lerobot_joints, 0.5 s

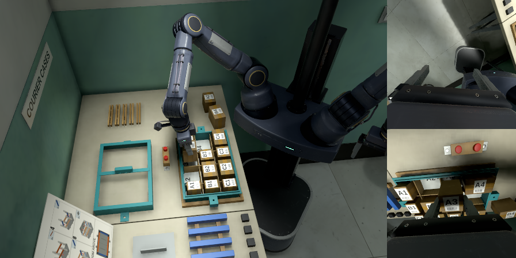R joints 42 37 43 99 -39 66 69, 435 -272 134, -13 17 -98, -77 -64 0, 53. L joints -17 -14 -21 113 -26 80 1, 289 332 311, 0 0 -100, 0 -100 0, 110. Torso joints 577. Base. Camera 1108 196 1135, -56 -37 -74, -55 84 0
{"right_j1.pos": 42.1, "right_j2.pos": 36.6, "right_j3.pos": 43.5, "right_j4.pos": 99.2, "right_j5.pos": -38.8, "right_j6.pos": 66.2, "right_j7.pos": 68.9, "right_grip.pos": 48, "left_j1.pos": -17.3, "left_j2.pos": -14.4, "left_j3.pos": -21.3, "left_j4.pos": 112.8, "left_j5.pos": -25.6, "left_j6.pos": 80.4, "left_j7.pos": 0.9, "left_grip.pos": 100, "t1.pos": 576.5, "forward.pos": 0.0, "left.pos": 0.0, "turn_left.pos": 0.0}

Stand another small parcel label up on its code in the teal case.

{"right_j1.pos": 42.3, "right_j2.pos": 43.4, "right_j3.pos": 40.1, "right_j4.pos": 100.2, "right_j5.pos": -44.9, "right_j6.pos": 59.9, "right_j7.pos": 71.1, "right_grip.pos": 45, "left_j1.pos": -17.3, "left_j2.pos": -14.4, "left_j3.pos": -21.4, "left_j4.pos": 113.1, "left_j5.pos": -25.7, "left_j6.pos": 80.1, "left_j7.pos": 0.9, "left_grip.pos": 100, "t1.pos": 577.9, "forward.pos": 0.0, "left.pos": 0.2, "turn_left.pos": 0.0}
